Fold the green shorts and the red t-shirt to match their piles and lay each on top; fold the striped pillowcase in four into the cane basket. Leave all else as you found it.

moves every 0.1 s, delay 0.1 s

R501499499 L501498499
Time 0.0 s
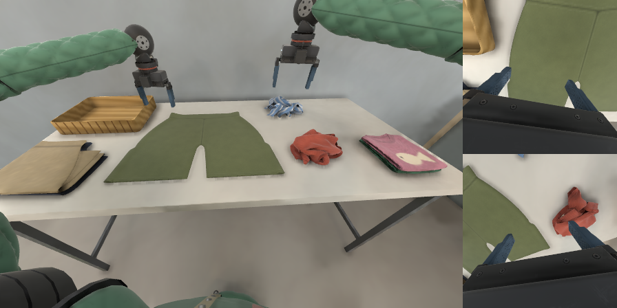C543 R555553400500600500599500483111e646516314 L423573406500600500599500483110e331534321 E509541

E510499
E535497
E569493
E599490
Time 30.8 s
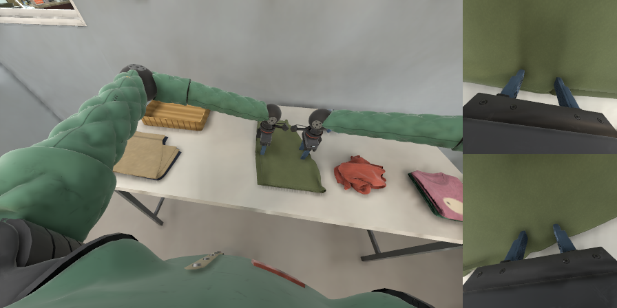C551 R589656375500600500518500598053e672557290 L539656385500600500481500402058e419563377 E510550

hold
hold
R500502499500500500492 L499503499500500500490
L499503499500500500490
hold
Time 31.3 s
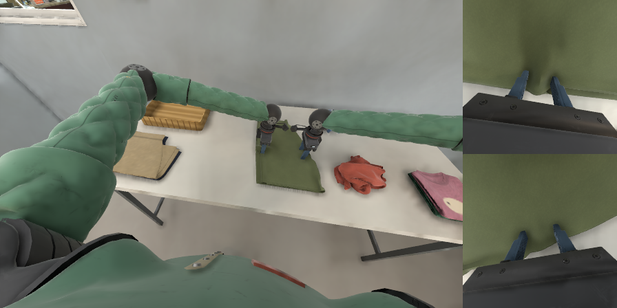C551 R589656375500600500518500598053e672557290 L540656385500600500481500402044e419564377 E510550

R499502499
hold
hold
R499502499500500500491 L499502499500500500493
hold
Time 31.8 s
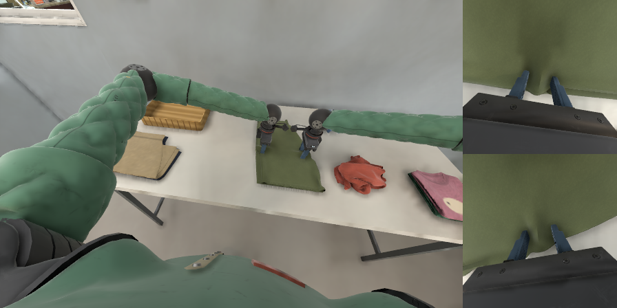C551 R589656375500600500518500598046e672557290 L540656385499600500481500402044e419564377 E510550

hold
hold
R500502499500500499492 L499503498500500499490
L499503498500500499490
L498502499500500500500
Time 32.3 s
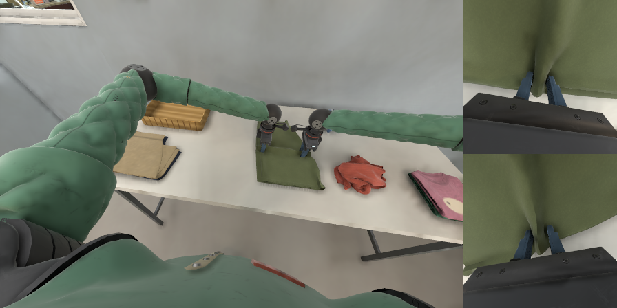C551 R589656375500600500518500598030e672557290 L540656385500600500482500402028e419564377 E510550

hold
R500502499500500500490 L499503499500500500492
R499502499500500500490
R499502499
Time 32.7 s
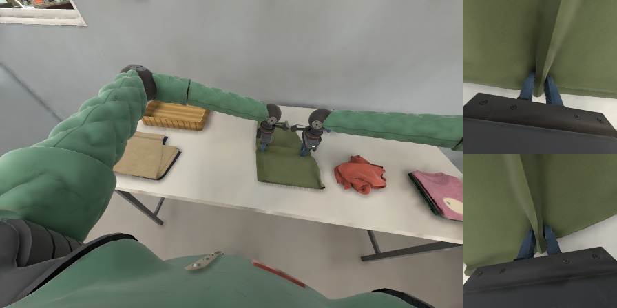C551 R589656375500600500518500598021e672557290 L540656385500600500482500402022e419564377 E510550

hold
R500502499500500500492 L498503499500500500490
hold
hold
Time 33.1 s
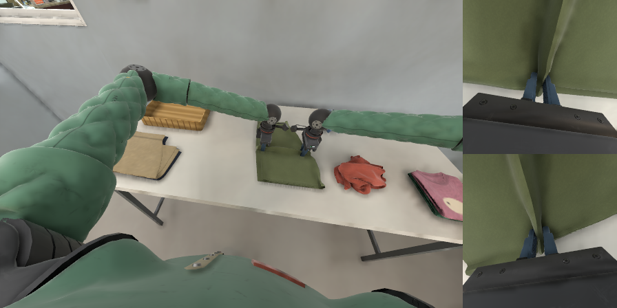C551 R589656375500600500518500598015e672557290 L540656385500600500482500402014e419564377 E510550

hold
R500502499500501500493 L498502499500500500493
R500502499500501500493 L498502499500500500493
R500502499500500500495
R500502499500500499495
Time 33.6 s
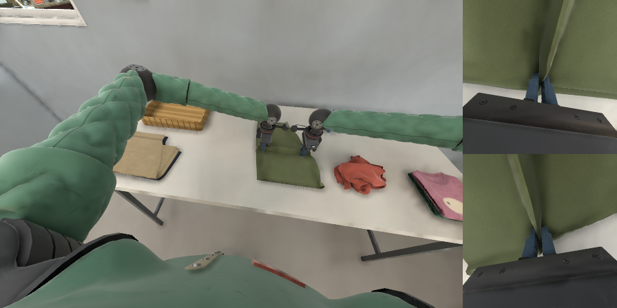C551 R589656375499600500519500598011e672557290 L540656385500600500482500402008e419564377 E510550

R500502499500500499495
L498503499
hold
hold
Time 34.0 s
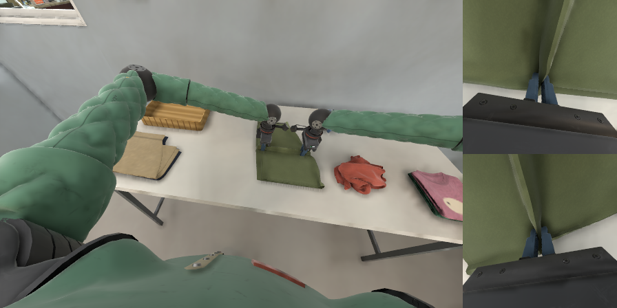C551 R589656375500600500518500598009e672557290 L540656385500600500482500402008e419564377 E510550

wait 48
R500498499 L498498499
R500493499 L498493499
R500485499 L498485499
R501477499 L498477499
R500470498e501488500 L497470498
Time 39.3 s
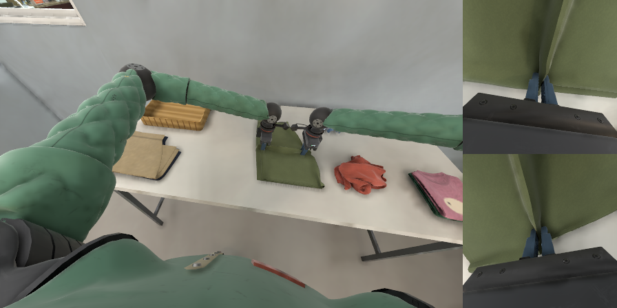C551 R589653375500600500518500598009e672556289 L539653384500600500482500402007e418562377 E510550

R500467498e499487500 L497468498
R500464499 L498465499
R500462500 L499462500e503482501
R500458501 L499458501
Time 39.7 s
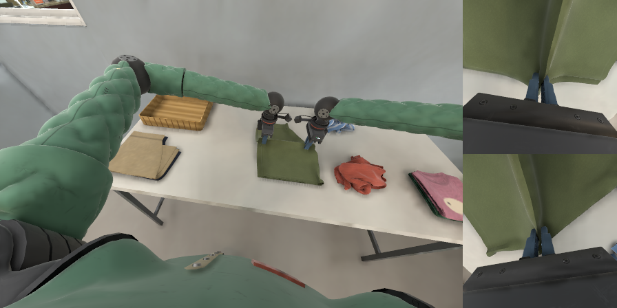C551 R589641375500600500518500598009e673550287 L539641384501600500482500402007e416556377 E510550

R500453501e500483499 L499453501
R500449502e499481500 L499451502
R500446503e498480501 L499448503
R501447504e497481502 L499447504
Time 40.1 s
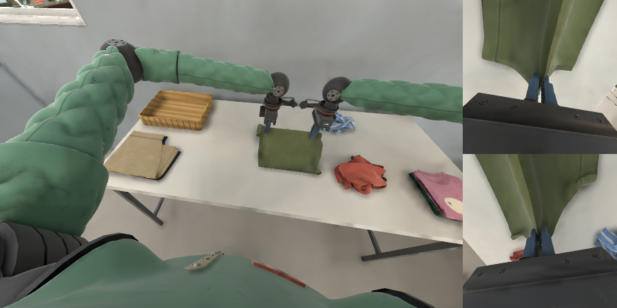C551 R589622375500600501519499598009e674542284 L539622385500600500482500402007e414545376 E510550

R501449505e495483505 L500450505
R500450507e494485507 L499452507
R499453510e492485510 L498454510
R496456515e489486515 L496456516
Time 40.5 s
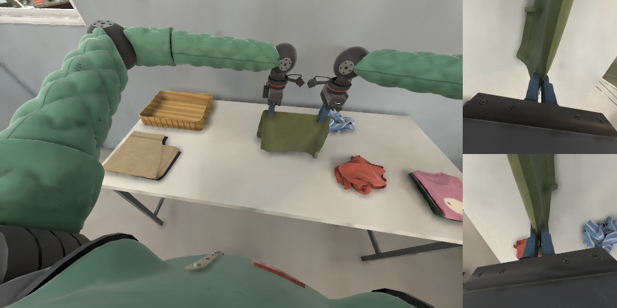C551 R590602378500600500519500598009e674535283 L540602387500600500482500402007e414535375 E510550

R494458521e485484520 L494458521
R493461524 L492462524
R493468522 L492468522
R494475518 L493475518
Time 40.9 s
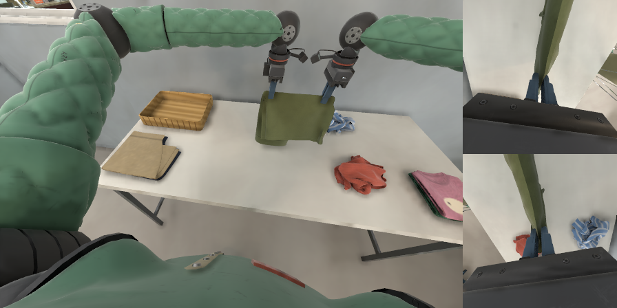C551 R588585386500600500519500598009e669527289 L538585395500600500482500402007e413528374 E510550

R496482512 L495483512e506495500
R498490506 L497490506
hold
hold
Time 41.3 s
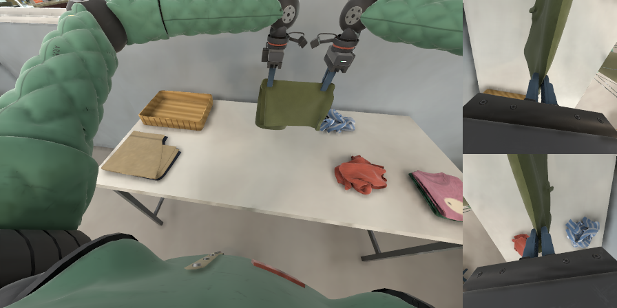C552 R587578392500600500519500598009e666524292 L537578401500600500482500402007e413524373 E510550

hold
R499498499
hold
hold
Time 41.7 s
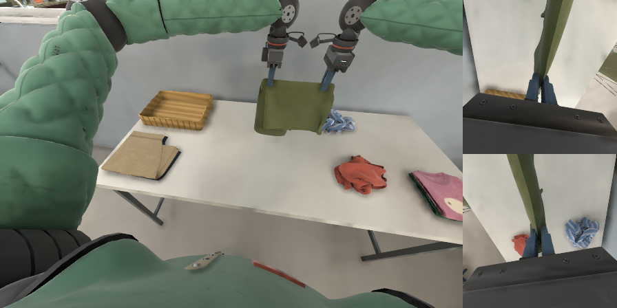C551 R587578392500600500519500598009e666524293 L537578401500600500482500402007e413524373 E510550

hold
hold
hold
hold
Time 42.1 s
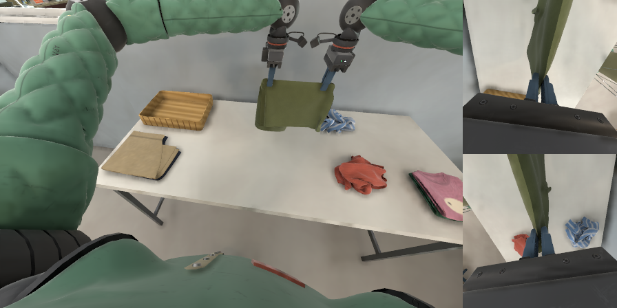C551 R587578392500600500519500598009e666524293 L537578401500600500482500402007e413524373 E510550

hold
hold
hold
hold
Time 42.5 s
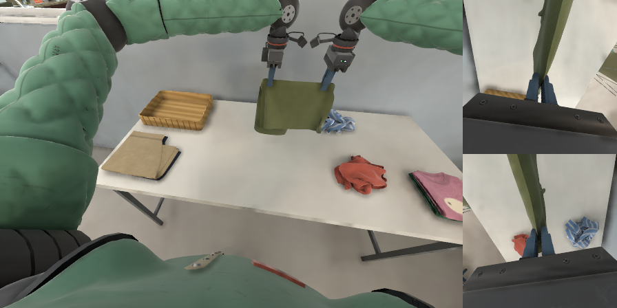C551 R587578392500600500519500598009e666524293 L537578401500600500482500402007e413524373 E510550

hold
hold
hold
hold
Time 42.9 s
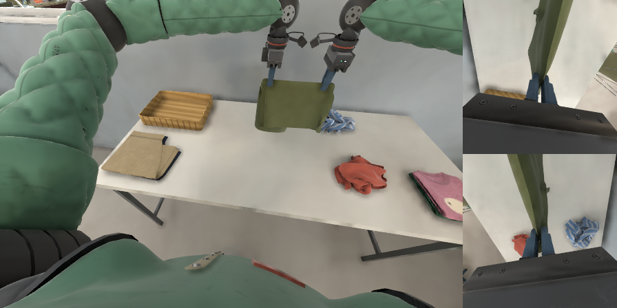C551 R587578392500600500519500598009e666524293 L537578401500600500482500402007e413524373 E510550

hold
hold
hold
hold
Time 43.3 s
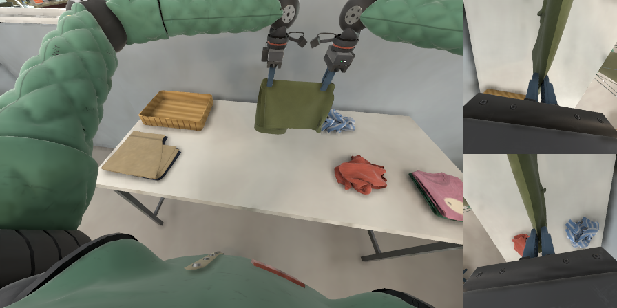C551 R587578392500600500519500598009e666524293 L537578401500600500482500402007e413524373 E510550

hold
B500504500
B499509500
B498516500
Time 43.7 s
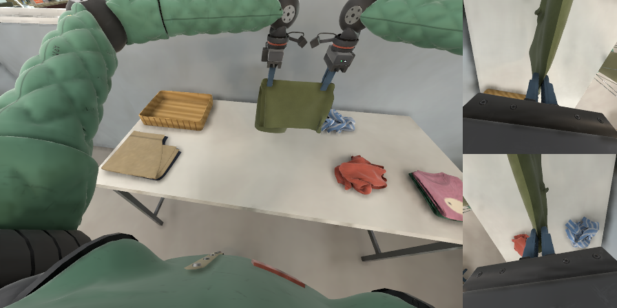C551 R587578392500600500519500598009e665524293 L537578401500600500482500402007e412524373 E510550

B497523500
B496530500
B495536500
B494541500
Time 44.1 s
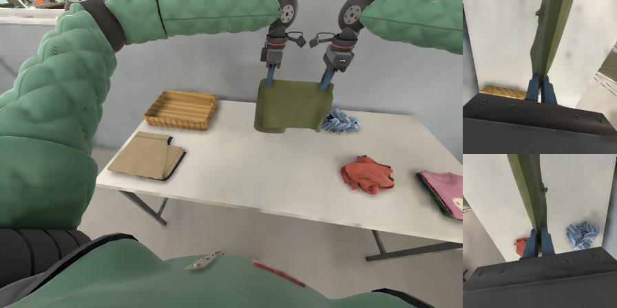C551 R586578392500600500518500598009e665524293 L536578401500600500482500402007e411524373 E510550

B493546500
B492552500
B492556500
B492561501
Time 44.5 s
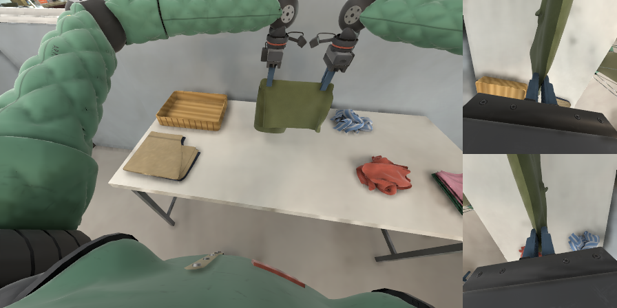C551 R586578392500600500519500598009e662524293 L536578401500600500482500402007e409524373 E510550

B491566501
B490568500
B490572500
B490572500
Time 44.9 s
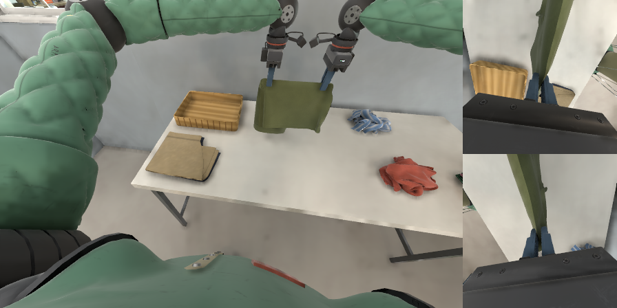C552 R586578392500600500519500598009e665524293 L536578401500600500482500402007e411524373 E510550

B490574501
B489575500
B489574500
B490574500
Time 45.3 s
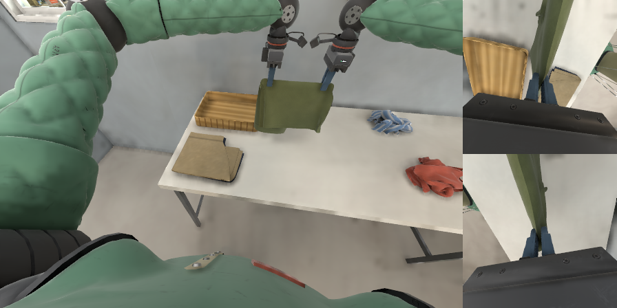C551 R587578392500600500519500598009e666524293 L537578401500600500482500402007e412524373 E510550

B490574500
B490572500
B491567501
B491564501
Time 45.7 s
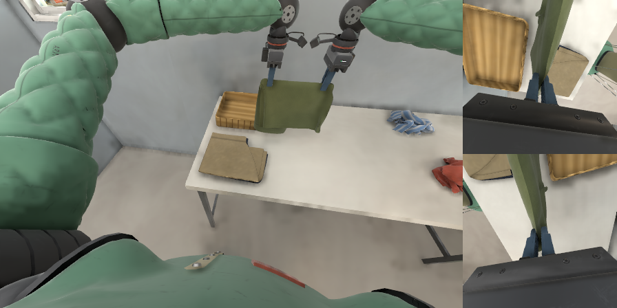C551 R587578392500600500519500598009e667524293 L537578401500600500482500402007e413524373 E510550

B491561500
B492555500
B493551500
B494546500
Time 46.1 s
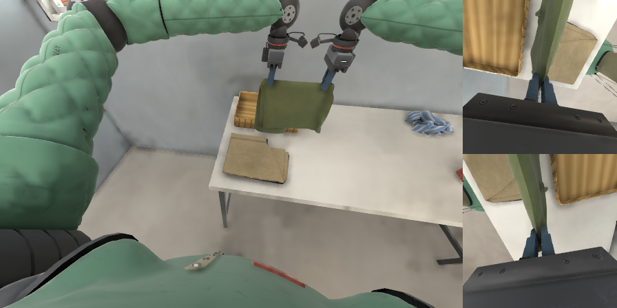C551 R587578392500600500519500598009e667525292 L537578401500600500482500402007e414524373 E510550

B494541500
B495535500
B496528500
B497521500
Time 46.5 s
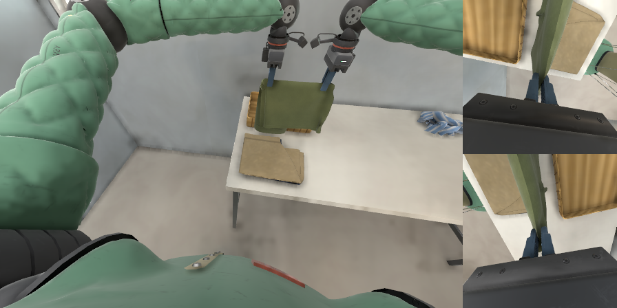C551 R587578392500600500519500598009e667525292 L537578401500600500482500402007e414524373 E510550

B498515500
B499509500
hold
hold
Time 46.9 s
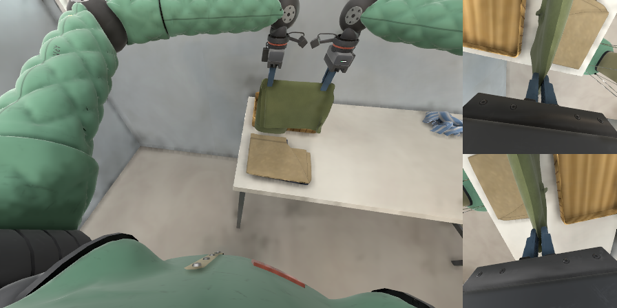C551 R587578392500600500519500598009e667525292 L537578401500600500482500402007e414524373 E510550

hold
hold
R497498499 L497498499
E493498
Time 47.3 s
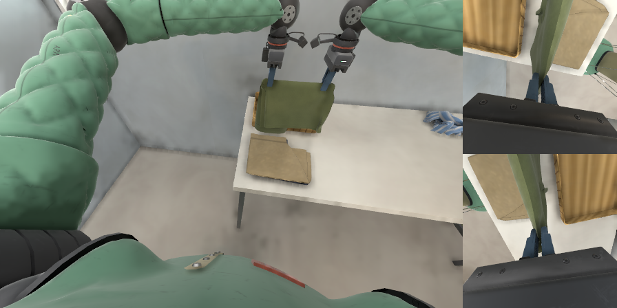C551 R587578392500600500519500598009e666524292 L537578401500600500482500402007e413524373 E510550

R498498499 E474491
E450484
E438479
E448483
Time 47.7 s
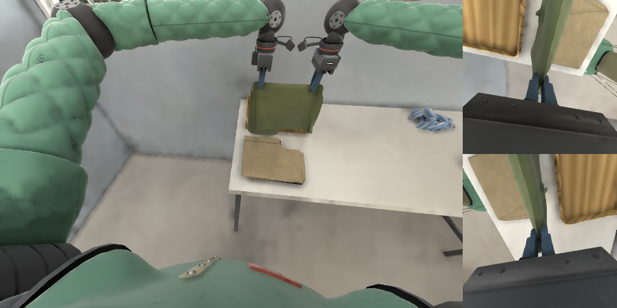C550 R574578398500600500511500599009e661525306 L523578404500600500490500401007e402525366 E505548

hold
hold
hold
hold
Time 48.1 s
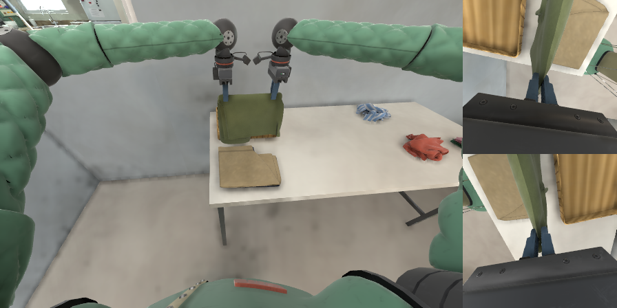C547 R543580409500600500493500600009e644526333 L492580405500600500507500400007e379526346 E495545

hold
hold
hold
R498502502 L498503502
R497508505 L496508506
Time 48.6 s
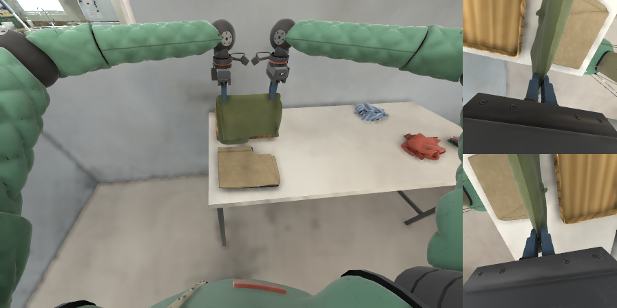C547 R542580409500600500493500600009e644526333 L491580405500600500508500400007e379526346 E495545

R496515508 L495514509
R496519509 L495518509
R497522505501500500500 L496522506
R499523500502500500500e496511506 L497524501502501500500e503515504
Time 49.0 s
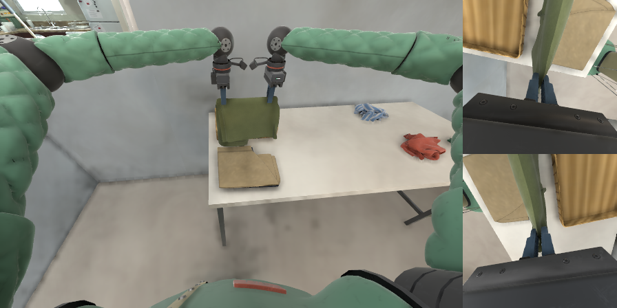C547 R541586412500600500493500600009e642529336 L490586409500600500508500400007e379530347 E495545

R500523495504500500500 L499524495504501500500e501513503
R500523490505500500500 L499522490505500501500e498511501
R501521484507500500500 L500521484507500501500
R501518481508500501500 L500519481508500501500
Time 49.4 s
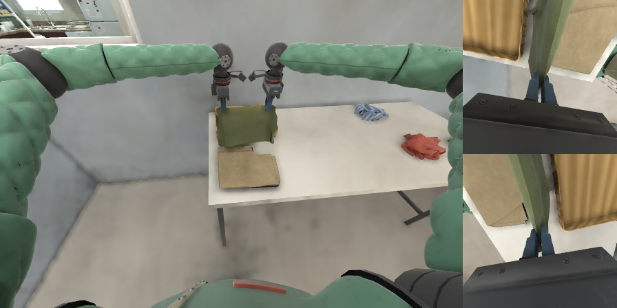C547 R541597411500600504493496600009e644533335 L490597408500600504507504400007e378534347 E495545

R501516479508500501500 L501517479508500501500
R502517478508500500500 L501517478508500501500
R502517477507500500500 L501517477507500500500
R501517478507500500500 L500516478507500500500
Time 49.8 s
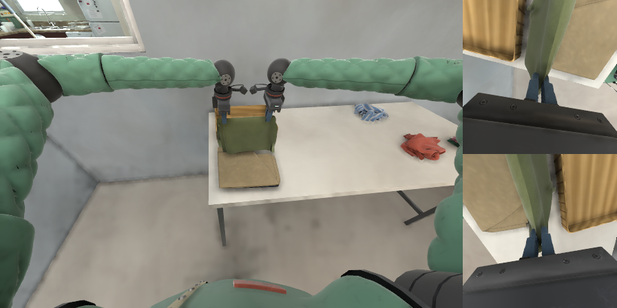C547 R541605404499599516493484598009e650537330 L490605400499599516507516401007e374536346 E495545

R501516478507500500500 L500516478507500501500e498507500
R501516478507500501500e508508493 L501516478507500501500e501506501
R502516477507500501500 L501516477507500501500e500506501
R502516477507500500500 L501516477506500501500e502508502
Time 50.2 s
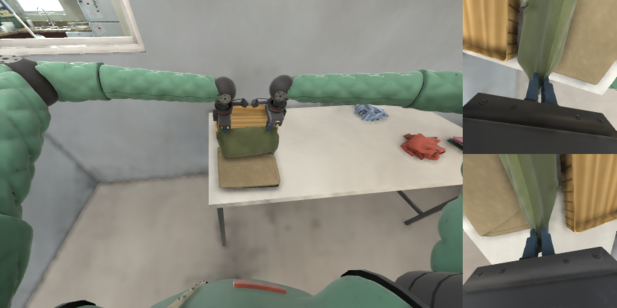C547 R542612395498597525493475597008e655540326 L491612392499597525507525403007e372538345 E495545

R501516478506500500500 L501516478506500501500e500511502
R501516478506500500500 L500517479506500501500e503511503
R501516479506500500500 L500517479506500500500e501511502
R501517478506500500500 L501517478506500500500e504511503
